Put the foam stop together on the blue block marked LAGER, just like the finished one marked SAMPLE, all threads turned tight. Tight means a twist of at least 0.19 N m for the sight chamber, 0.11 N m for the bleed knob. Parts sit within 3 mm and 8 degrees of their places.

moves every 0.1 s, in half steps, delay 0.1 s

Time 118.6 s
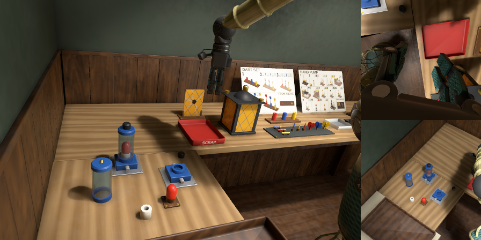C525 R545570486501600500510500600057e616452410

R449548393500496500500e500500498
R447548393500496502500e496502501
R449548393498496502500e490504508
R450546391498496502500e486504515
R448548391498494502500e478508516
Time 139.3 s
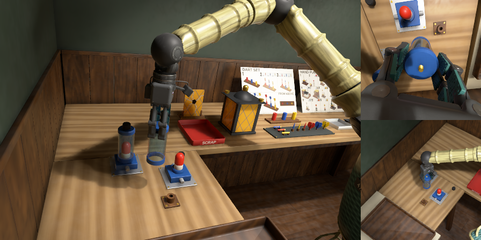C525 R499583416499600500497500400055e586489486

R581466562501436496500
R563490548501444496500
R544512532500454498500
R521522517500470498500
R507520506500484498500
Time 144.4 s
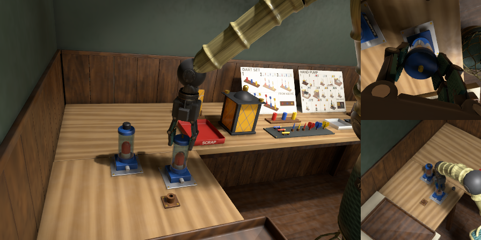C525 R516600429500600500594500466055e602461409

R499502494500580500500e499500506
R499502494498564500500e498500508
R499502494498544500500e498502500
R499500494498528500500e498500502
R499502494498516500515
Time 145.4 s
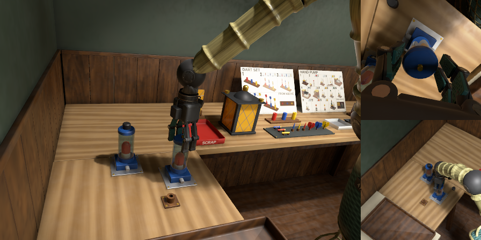C525 R516601428500600500554500416071e602461409

R500500498
hold
hold
R502500500500452500500
R502500500500402500500e501486588
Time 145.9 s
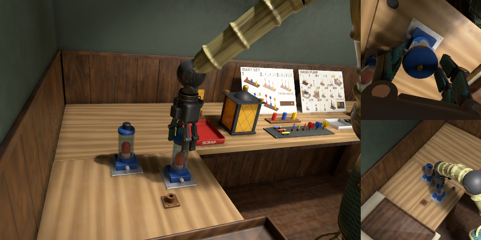C525 R516601428500600500558500418071e602461409

R501500504500386500500
R500500502500386500500e500494604
R498498498500388500500
R500498498500386500500
R502500500500386500500e499512602
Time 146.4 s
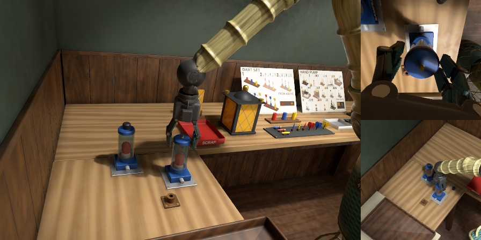C525 R516600428500600500599500512071e602459435

R500500500500388500500
R500500500500388500500e497524602
R500500500500386500500
R500500500500386500500
R500500500500386500500e494538593
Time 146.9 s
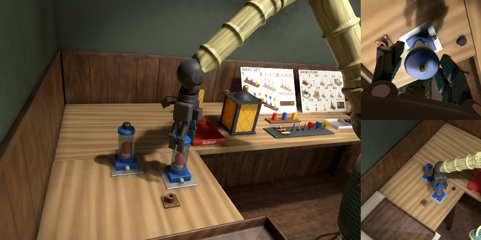C525 R516601428500600500535500594071e600464462

R502500500500388500500
R500500500500388500500e494548587
R500500500500386500500
R500500500500386500500
R502500500500388500500e492552568
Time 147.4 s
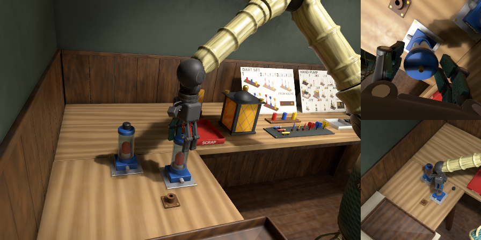C525 R516600429500600500433500574071e598476486

R502500498500388502500
R500502500500388502500e492552556
R500500500500390500500
R500500498500392500500e491550543
R500500498500392500500
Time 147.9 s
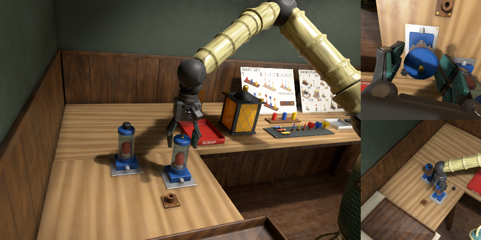C525 R516600429500600500403500477071e596490501

R500502500502392500500e493546533
R500500500502392500500
R500500500500392500500
R500500500500394500500e494538527
R502502498500396500500
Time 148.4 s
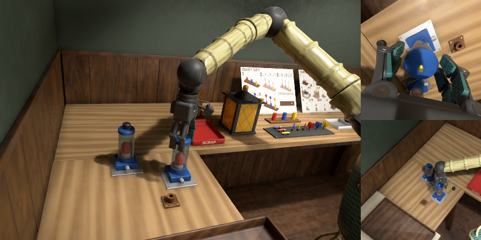C525 R516600429500600500470500405071e594502510

R500500498500396500500e495536522
R500498498500406500500
R500500500500426500500
R500500500500448500500
R500500498500468500500e496516507
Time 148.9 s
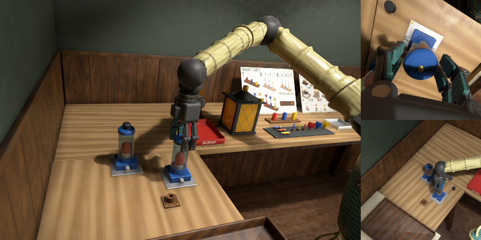C525 R516600429500600500551500414070e593510515

R500500498500482500474
R500502500500492500500
hold
hold
hold
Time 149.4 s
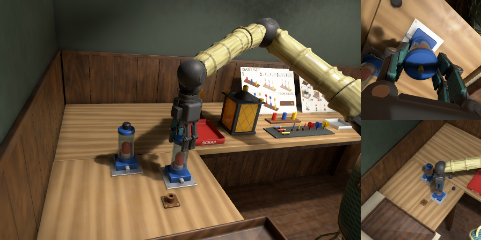C525 R516601428500600500561500421055e592512516

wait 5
R500498498
hold
hold
R500498498500544500500
R501498496500588500500
R501498496500602500500e505470485
R500498498498604500500
R500498498498604500500
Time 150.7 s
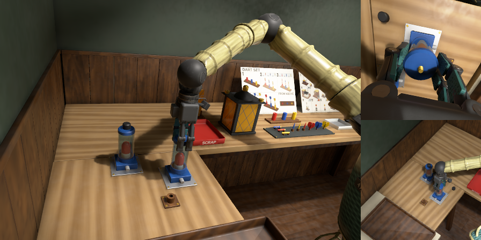C525 R516601428500600500513500401055e593507514

R500498498498604500500e505466478
R500498498498606500500
R500498498498606500500e507464475
R500498498498608500500
R500498498498610500500e509460469
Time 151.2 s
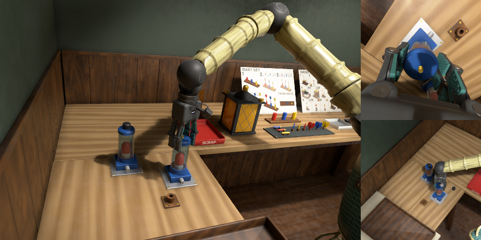C525 R516601428500600501424500436055e594497507

R500498498500610500500
R500498498500608500500e506454460
R500498498500608500500
R500498498500612500500e507450446
R503498497500614500500
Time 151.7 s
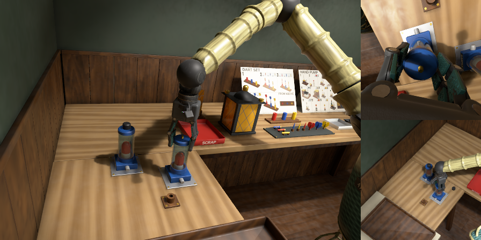C525 R516601428500600499406500533055e596485496

R503498497500614498500e509448430
R503498497500614498500
R503498497500614498500e505452421
R501498496498614498500
R501498494498614498500
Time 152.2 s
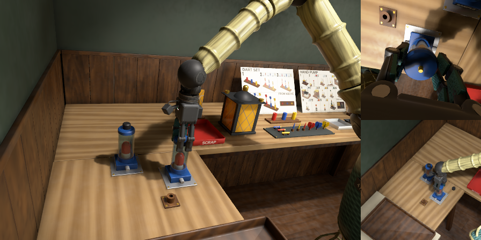C525 R516601429499600500486500599055e599471477

R501498494498614498500e505464409
R501498494498614500500
R501498494498614500500e506474407
R501498494500614500500
R501498494500612500500
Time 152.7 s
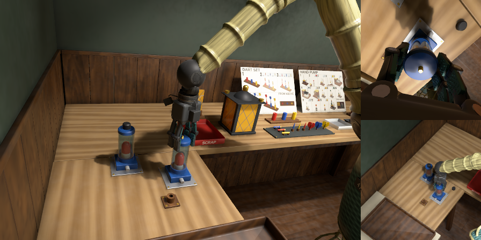C525 R516601429500600500582500558055e601461452

R502498492500612500500e503488398
R502498492500614500500e501494398
R502498492500614498500e500500394
R500498492500608498500e499506398
R500498492500584498500e499508418
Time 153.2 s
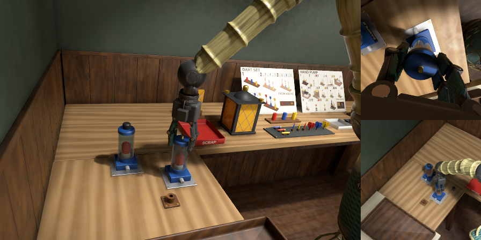C525 R516601429499600499589500455055e602459426

R500498492500558498500e498508442
R499498494500536498500e498506463
R500498492500520498516
R500498492500510498500
hold
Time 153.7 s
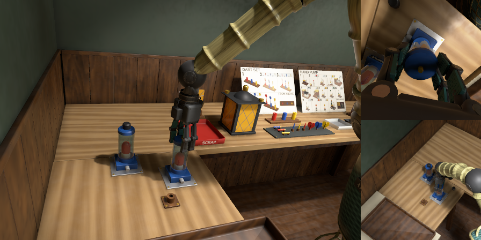C525 R516601429499600500555500416059e602460412

hold
hold
hold
hold
R502500500500450500500
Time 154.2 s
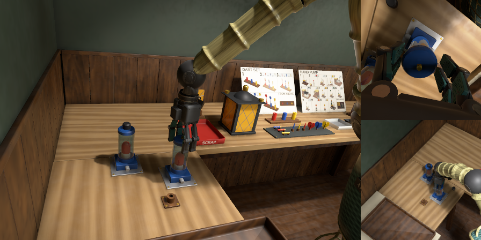C525 R516601428500600500553500415071e602461411

R502500502500402500500e501488588
R499500504500386500500
R500500500500386500500e499498602
R501498496500386500500
R500498500500388500500e499508602
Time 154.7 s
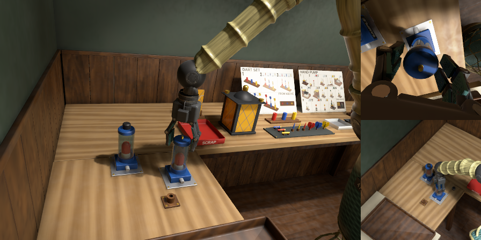C525 R516601428500600500598500480071e601459431

R500500502500388500500
R500500500500386500500e495520601
R500500498502386500500
R502500500502388500500e495530597
R500500500500388500500
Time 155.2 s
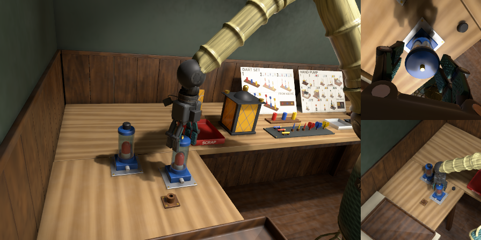C525 R516601428500600500563500578071e600463458

R500500500500386500500
R500500500500386500500e493546589
R500500498500386500500
R500500502500388500500
R502500500500388500500e491552572
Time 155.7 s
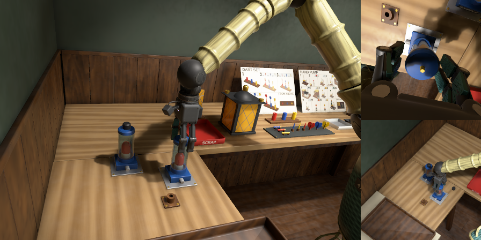C525 R516601428500600500460500592071e598474482

R502500498500386500500
R500502500500386500500e491556560
R500502500500388500500
R500500500500392500500e492550547
R500498498500392500500
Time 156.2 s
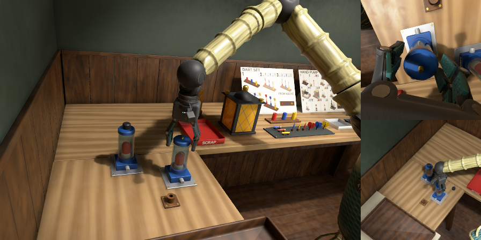C525 R516601428500600500400500508071e596489499

R500500498500392500500e492546537
R500502500500394500500
R502502500500394502500e496542530
R502500500500396502500
R500500500502396500500e493538525
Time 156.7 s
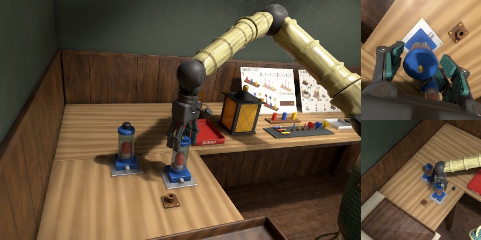C525 R516601428500600500441500419071e594501509

R500500500502396500500
R500502498500396500500
R500500498500404500500e496534518
R500498498500424500500
R500500500500446500500
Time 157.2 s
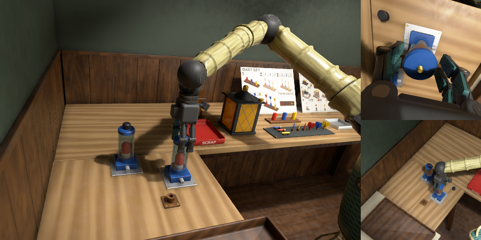C525 R516601428500600500534500406071e592510515

R500500500500466500500
R500500500500480500474
hold
hold
hold
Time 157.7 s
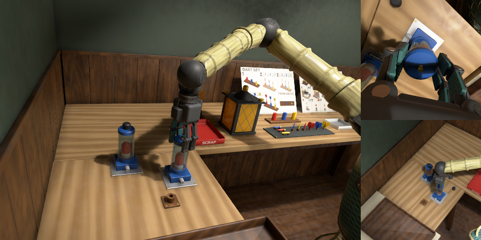C525 R516601428500600500561500421056e592512516

hold
hold
R502500498500544500500e501492496
R502500498500588500500
R500500498500602500500e504468482
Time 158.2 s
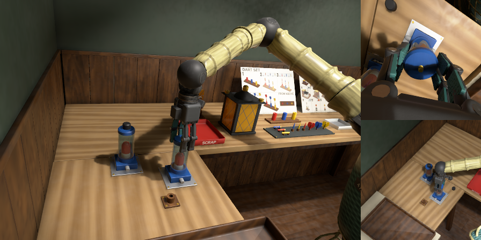C525 R516601428500600500541500409055e592512516

R500500498498604500500
R500500498498606500500e504468480
R500500498498604500500
R500500498498604500500e505466478
R500500498498608500500
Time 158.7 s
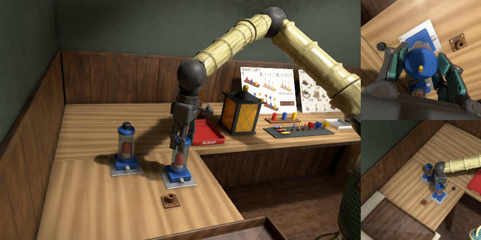C525 R516601428500600501447500415055e593502510

R500500498498610500500e508462473
R500500498498608500500
R500500498500608500500e507458467
R501500496500608500500
R501500496500610500500e508452455
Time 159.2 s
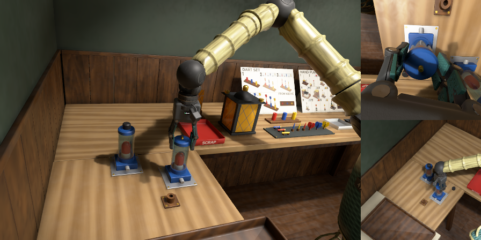C525 R516602428500600500400500503055e595491502

R501500496500612500500
R501500496500614500500e509448440
R501500496500614500500
R501500496500614498500e505448428
R501500496500614498500
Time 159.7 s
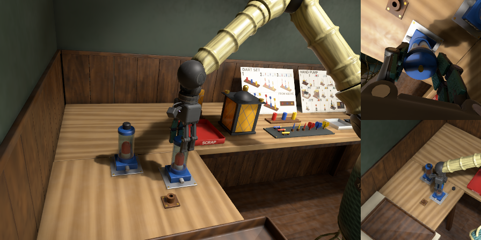C525 R516602429499600500455500589055e598477487

R501500496498614498500e505454417
R501500494498614498500e506460415
R501500494498614500500
R501500494498614500500e505466409
R501500494500614500500
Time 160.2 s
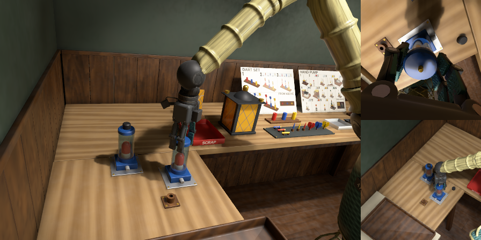C525 R516602429500600500559500581055e600465464

R501500494500612500500e505476403
R501500494500614500500
R501500494500614500500
R501500494500614500500e502492396
R501500494502614498500
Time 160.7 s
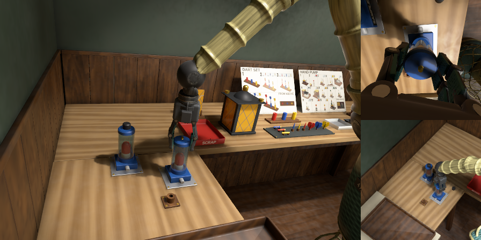C525 R516602429500600499599500486055e601459438

R499500494502608498500e499504398
R500500492500584498500
R499500494500558500500
R499500494500538500500
R501500494500528500500
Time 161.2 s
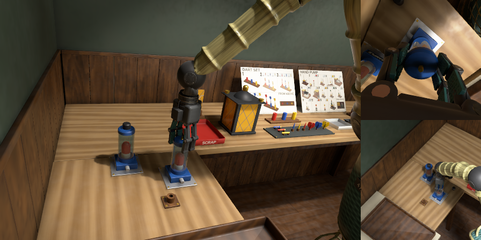C525 R516602429500600500562500422056e601460417

hold
hold
R501500494500510500520
hold
R501500494
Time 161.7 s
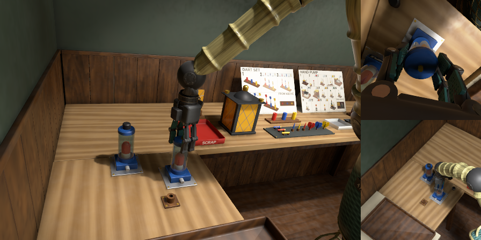C525 R516602429499600500556501417064e601460414

hold
hold
hold
hold
R500488500500484500500
R500474500500462498500
